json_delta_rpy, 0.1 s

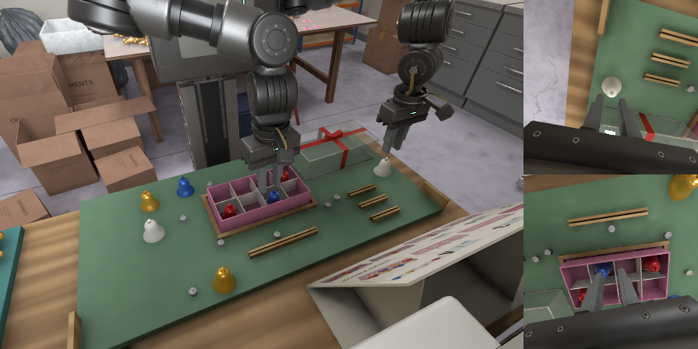R 543 -22 114, 0 0 -100, 12 -99 0, 24. L 524 326 105, 0 0 -100, 3 -100 0, 24. Base. Camera 963 -211 540, -70 29 -66, 38 93 0

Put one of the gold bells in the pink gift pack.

{"right": {"position": {"x": 13.5, "y": -15.7, "z": -0.1}}}
